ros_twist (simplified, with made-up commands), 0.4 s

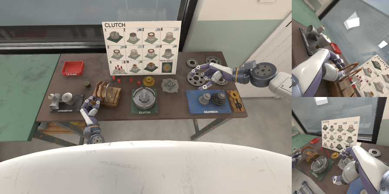R 456 -240 201, -19 74 -64, 97 25 0, 65, tips 15 7 125, 24 87 126, 6 87 126, -10 40 66, -21 39 60. L 441 253 70, 93 -38 0, -38 -93 -5, 9, tips 15 -35 125, 24 -59 126, 6 -59 125, -10 -40 66, -22 -39 60. Base. Head -1 62. Camera 115 -2 691, 47 -1 -88, -2 -100 0

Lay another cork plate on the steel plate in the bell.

right_twist: {linear: {x: 0.000, y: 0.000, z: 0.000}, angular: {x: 0.00, y: 0.00, z: 0.00}}
right_gripper: {position: 0.066}
right_thumb: {thumb_x: 0.000, thumb_y: 0.000, thumb_z: 0.000}
right_index: {index_x: 0.000, index_y: 0.000, index_z: 0.000}
right_middle: {middle_x: 0.000, middle_y: 0.000, middle_z: 0.000}
right_ring: {ring_x: 0.000, ring_y: 0.000, ring_z: 0.000}
right_little: {little_x: 0.000, little_y: 0.000, little_z: 0.000}
left_twist: {linear: {x: 0.000, y: 0.000, z: 0.000}, angular: {x: 0.00, y: 0.00, z: 0.00}}
left_gripper: {position: 0.000}
left_thumb: {thumb_x: 0.000, thumb_y: -0.012, thumb_z: 0.001}
left_index: {index_x: 0.000, index_y: 0.016, index_z: 0.000}
left_middle: {middle_x: 0.000, middle_y: 0.013, middle_z: 0.001}
left_ring: {ring_x: 0.000, ring_y: 0.000, ring_z: 0.000}
left_little: {little_x: 0.000, little_y: 0.000, little_z: 0.000}
cmd_vel: {linear: {x: 0.000, y: 0.000}, angular: {z: 0.000}}
head: {pan: 0.00, tilt: 0.00}
